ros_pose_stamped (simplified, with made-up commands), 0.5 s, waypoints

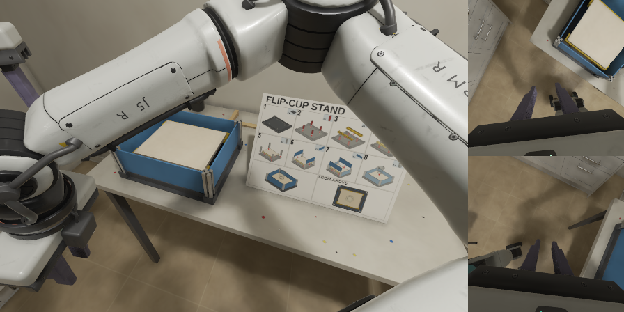R 368 162 984, 13 27 -95, 91 -42 0, 30. L 598 201 1120, 1 0 -100, 0 -100 0, 50. Base. Head -23 43. Camera 144 -32 1350, 68 -28 -68, -39 -92 0
right_pose: {position: {x: 0.3678, y: 0.1618, z: 0.9844}, orientation: {x: -0.833, y: -0.532, z: -0.128, w: 0.081}}
right_gripper: {position: 0.0300}
left_pose: {position: {x: 0.5978, y: 0.2008, z: 1.1197}, orientation: {x: -1.000, y: 0.000, z: -0.003, w: 0.001}}
left_gripper: {position: 0.0496}
base: {forward: 0.0000, left: 0.0000, turn_left: 0.000}
head: {pan: -0.398, tilt: 0.748}

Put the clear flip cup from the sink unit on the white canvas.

right_pose: {position: {x: 0.3700, y: 0.1610, z: 0.9837}, orientation: {x: -0.832, y: -0.535, z: -0.123, w: 0.080}}
left_pose: {position: {x: 0.6000, y: 0.2003, z: 1.1174}, orientation: {x: -1.000, y: 0.000, z: -0.001, w: -0.001}}
base: {forward: 0.0311, left: 0.0013, turn_left: 0.064}
head: {pan: -0.388, tilt: 0.747}
